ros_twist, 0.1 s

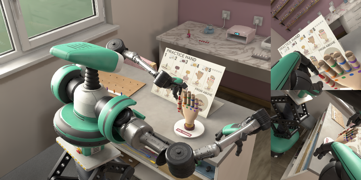R 330 -529 175, 1 0 -100, -6 100 0, 65, tips 15 7 124, 24 87 126, 7 87 125, -10 41 66, -21 39 60. L 450 -146 205, 22 6 -97, -93 -28 -23, 7, tips 15 -31 124, 15 -63 125, 7 -44 74, -10 -40 66, -22 -39 60. Base. Camera -523 -998 1037, 54 66 -52, 75 -65 -5

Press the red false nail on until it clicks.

right_twist: {linear: {x: 0.000, y: 0.000, z: 0.000}, angular: {x: 0.00, y: 0.00, z: 0.00}}
right_gripper: {position: 0.066}
right_thumb: {thumb_x: 0.000, thumb_y: 0.000, thumb_z: 0.000}
right_index: {index_x: 0.000, index_y: 0.000, index_z: 0.000}
right_middle: {middle_x: 0.000, middle_y: 0.000, middle_z: 0.000}
right_ring: {ring_x: 0.000, ring_y: 0.000, ring_z: 0.000}
right_little: {little_x: 0.000, little_y: 0.000, little_z: 0.000}
left_twist: {linear: {x: 0.003, y: 0.003, z: -0.026}, angular: {x: 0.00, y: 0.00, z: 0.00}}
left_gripper: {position: 0.007}
left_thumb: {thumb_x: 0.000, thumb_y: 0.000, thumb_z: 0.000}
left_index: {index_x: 0.000, index_y: 0.000, index_z: 0.000}
left_middle: {middle_x: 0.000, middle_y: 0.000, middle_z: 0.000}
left_ring: {ring_x: 0.000, ring_y: 0.000, ring_z: 0.000}
left_little: {little_x: 0.000, little_y: 0.000, little_z: 0.000}
cmd_vel: {linear: {x: 0.000, y: 0.000}, angular: {z: 0.00}}
